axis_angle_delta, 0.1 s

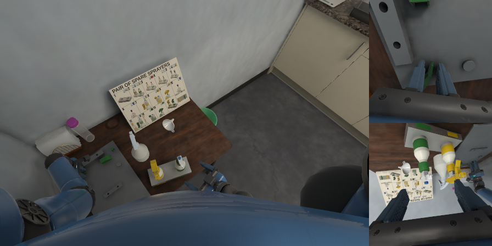R 249 -69 236, 59 58 -56, -70 71 0, 94. L 357 515 27, 0 0 -100, -97 -25 0, 25. Base. Camera 94 -6 990, 47 -5 -88, -10 -100 0

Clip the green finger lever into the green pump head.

right position: 0.0 0.0 0.0
left position: 0.0 0.0 0.0; gripper: 0.0
base: 0.0 0.0 0.0
